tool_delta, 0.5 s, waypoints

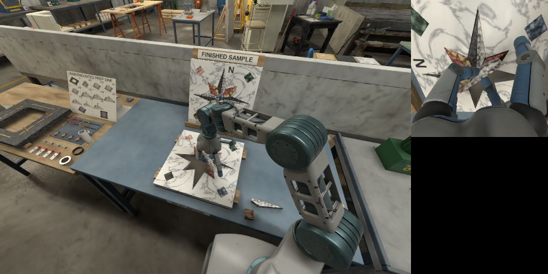R 15 611 435, 0 100 -1, -87 0 -50, 12, tips 0 -14 157, 99 0 155, 0 16 157, -98 0 155. Base. Camera 693, 0 73 68, 100 0 0

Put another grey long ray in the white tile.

R436544503501499432488t500509495i500500500m500485492r500500500 B500500500
